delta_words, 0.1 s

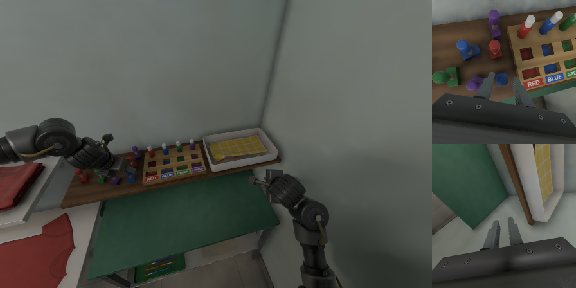R 206 559 399, 4 74 67, 4 -67 74, 18. L -362 522 435, 8 89 45, 99 0 -17, 40. Base. Head 0 41. Camera 1643, 0 66 75, 100 0 0

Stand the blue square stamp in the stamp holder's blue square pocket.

R right 0 L down 11 near 1 tipaway 0 B500500500
